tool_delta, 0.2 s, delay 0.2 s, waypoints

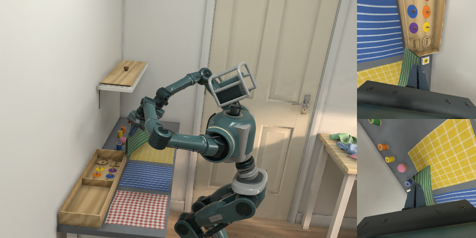R -116 784 1909, -39 91 16, 84 42 -34, 2. L -186 783 1733, -40 91 15, -84 -42 33, 2. Base. Camera 1752, 3 36 93, 100 -9 0

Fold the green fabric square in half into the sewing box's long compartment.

R500500500500499499498 L500500500500500500503 B492563538
